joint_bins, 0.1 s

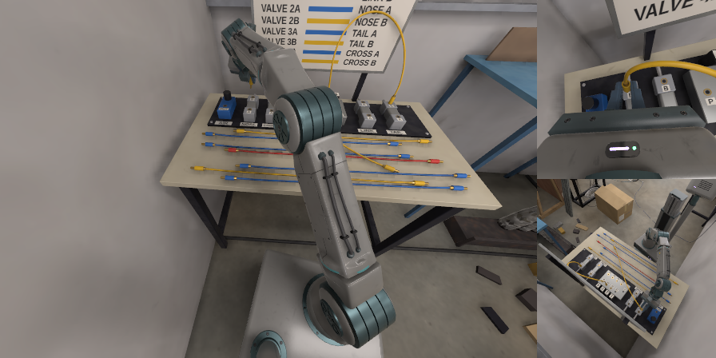R joints -38 40 0 51 -25 53 46, 696 411 134, 66 10 -74, 5 -99 -9, 13. Torso joints 251. Base. Camera -4 168 454, 59 14 -79, 24 -97 0

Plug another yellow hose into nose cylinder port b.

127 128 126 135 123 118 127 0 128 128 128 128
